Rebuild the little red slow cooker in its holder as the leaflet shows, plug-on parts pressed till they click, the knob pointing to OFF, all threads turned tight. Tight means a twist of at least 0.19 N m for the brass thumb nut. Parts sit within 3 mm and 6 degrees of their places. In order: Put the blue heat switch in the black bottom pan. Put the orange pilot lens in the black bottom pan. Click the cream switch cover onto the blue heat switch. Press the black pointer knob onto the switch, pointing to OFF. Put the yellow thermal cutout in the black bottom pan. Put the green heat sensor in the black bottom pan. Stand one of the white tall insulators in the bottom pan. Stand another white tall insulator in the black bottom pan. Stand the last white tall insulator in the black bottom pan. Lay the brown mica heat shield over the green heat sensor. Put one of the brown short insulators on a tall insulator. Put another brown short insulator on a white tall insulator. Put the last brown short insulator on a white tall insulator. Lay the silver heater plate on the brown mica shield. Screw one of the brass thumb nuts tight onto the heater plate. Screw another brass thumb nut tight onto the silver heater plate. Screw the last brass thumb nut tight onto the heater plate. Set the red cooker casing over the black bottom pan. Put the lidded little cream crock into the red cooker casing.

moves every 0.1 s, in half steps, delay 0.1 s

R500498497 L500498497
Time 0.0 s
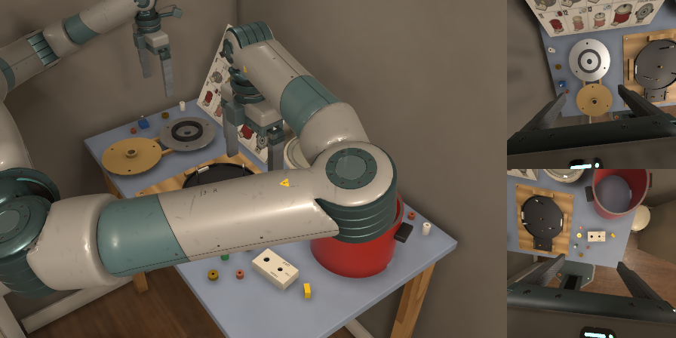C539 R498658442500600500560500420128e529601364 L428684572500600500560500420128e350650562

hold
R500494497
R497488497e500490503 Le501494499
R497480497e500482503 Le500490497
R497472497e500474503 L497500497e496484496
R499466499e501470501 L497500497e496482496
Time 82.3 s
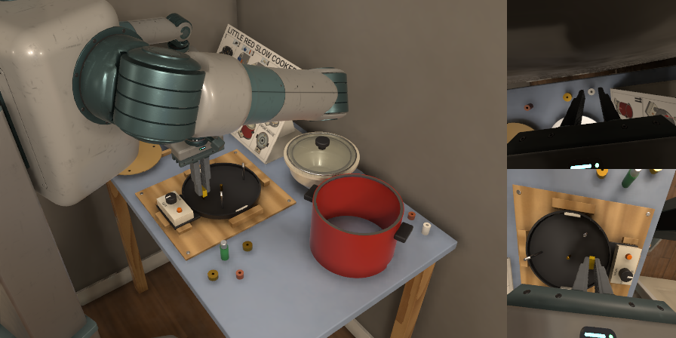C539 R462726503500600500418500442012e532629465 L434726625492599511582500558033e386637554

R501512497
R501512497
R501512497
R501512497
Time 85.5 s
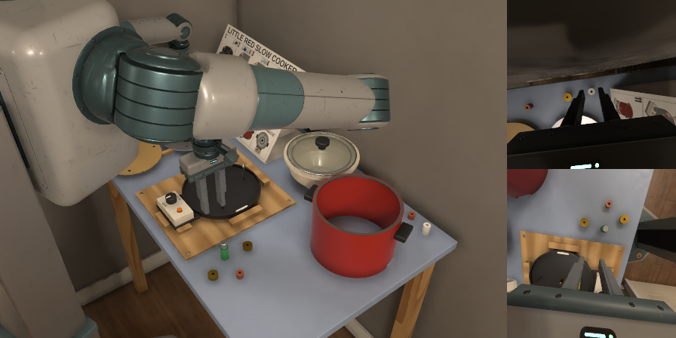C539 R473716473500600500419500442035e549624450 L434726625492599511582500558033e386637554

R538518386e547512411
R526512419e531508437
Re518502464
R505502479500500500500
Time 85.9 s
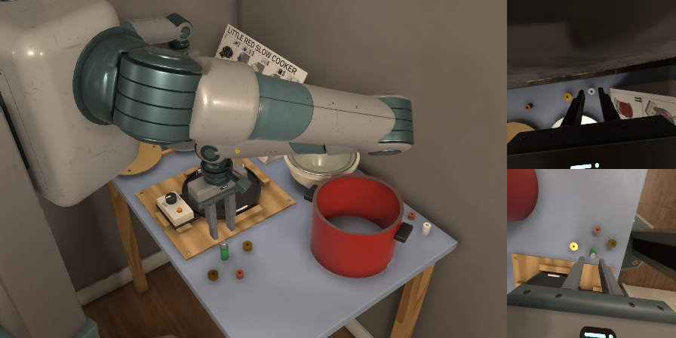C539 R479718456500600500419500442035e557627436 L434726625492599511582500558033e386637554

hold
hold
hold
R499516498
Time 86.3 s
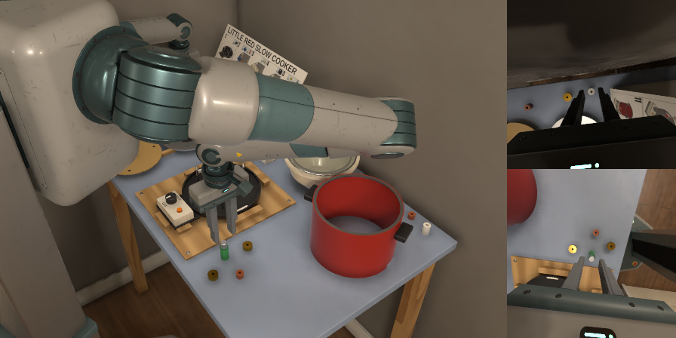C539 R479719455500600500419500442035e557627433 L434726625492599511582500558033e386636554

R499536498
R499556498
R498564496
R499562498500500500500e487528496
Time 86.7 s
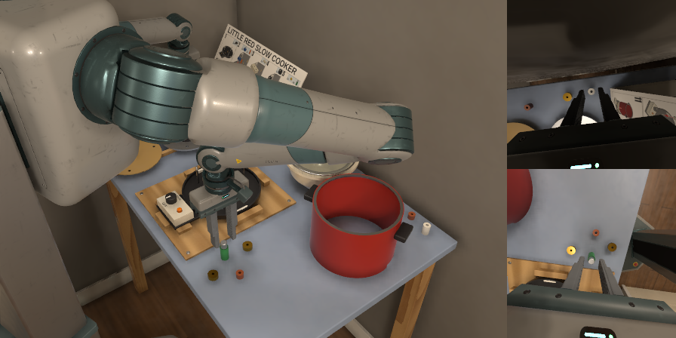C539 R479724455500600500418500442035e556630433 L434726625492599511582500558033e386636554

R498552496
R500536500
R499520498
hold
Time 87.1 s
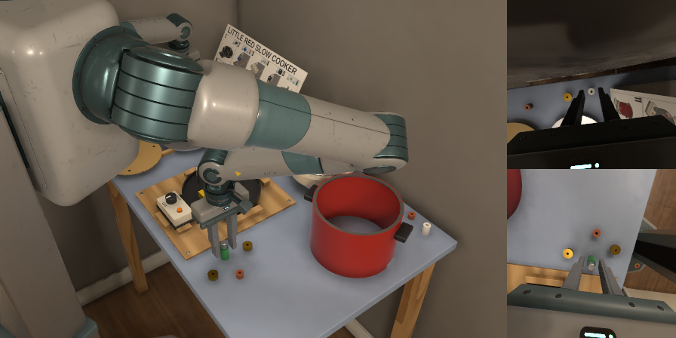C539 R479732455500600500418500442035e554634432 L434726625492599511582500558033e386636554

hold
hold
R499498498500500500465
hold
